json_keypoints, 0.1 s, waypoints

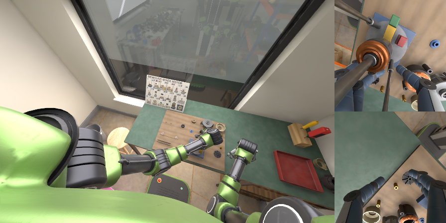R 454 -388 108, -3 2 -100, -71 71 4, 58, tips 0 -21 145, 12 48 147, -12 61 146. L 468 -157 110, -7 -6 -100, 94 33 -8, 38, tips 0 21 146, 12 -49 147, -12 -19 146. Base. Camera 102 19 947, 54 17 -82, 29 -96 0
{"right": {"points": [457.6, -390.3, 228.3, 481.9, -415.2, 107.0, 426.7, -360.1, 109.8], "thumb": [0.0, -20.7, 145.0], "index": [11.5, 47.6, 146.8], "middle": [-11.5, 61.1, 146.4]}, "left": {"points": [475.7, -150.1, 229.0, 495.0, -147.8, 107.1, 440.8, -167.1, 111.9], "thumb": [0.0, 21.2, 145.7], "index": [11.5, -48.6, 146.8], "middle": [-11.5, -18.6, 146.3]}, "base": [0.0, 0.0, 0.000]}

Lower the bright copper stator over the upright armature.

{"right": {"points": [456.6, -391.2, 229.1, 481.4, -415.1, 107.7, 426.2, -360.4, 110.6], "index": [11.5, 47.9, 146.8], "middle": [-11.5, 60.9, 146.4]}, "left": {"points": [475.8, -150.2, 253.9, 519.1, -139.3, 129.9, 416.8, -175.7, 138.8], "thumb": [0.0, 55.4, 146.0], "index": [11.5, -54.9, 146.9], "middle": [-11.5, -54.5, 146.7]}, "base": [0.2, 0.5, 0.001]}
